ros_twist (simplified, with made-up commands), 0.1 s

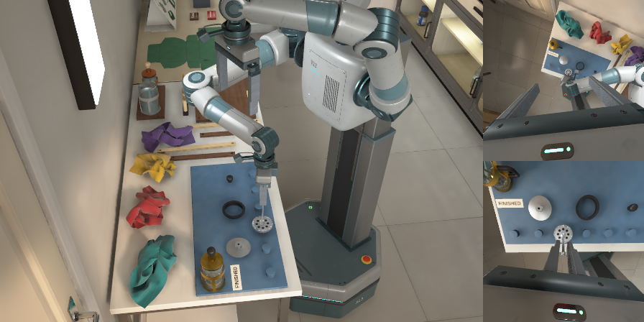R 465 110 160, 0 0 -100, -60 -80 0, 18. L 584 144 647, 0 0 -100, 0 -100 0, 128. Base. Camera 1169 1035 1377, -41 -62 -67, -83 56 -1

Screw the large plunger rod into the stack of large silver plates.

right_twist: {linear: {x: 0.000, y: 0.000, z: 0.000}, angular: {x: 0.00, y: 0.02, z: 1.97}}
right_gripper: {position: 0.018}
left_twist: {linear: {x: 0.000, y: 0.000, z: 0.000}, angular: {x: 0.00, y: 0.00, z: 0.00}}
left_gripper: {position: 0.128}
cmd_vel: {linear: {x: 0.000, y: 0.000}, angular: {z: 0.00}}
